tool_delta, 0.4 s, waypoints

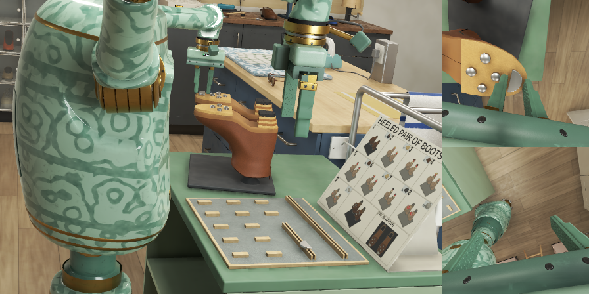R 143 270 1118, 0 100 0, 8 0 -100, 110. L -9 461 2177, -1 100 0, -100 -1 -1, 26. Base. Camera 702, 3 28 96, 99 -10 0

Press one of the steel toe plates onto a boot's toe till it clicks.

R500500500 L500498492500500499500 B500500500
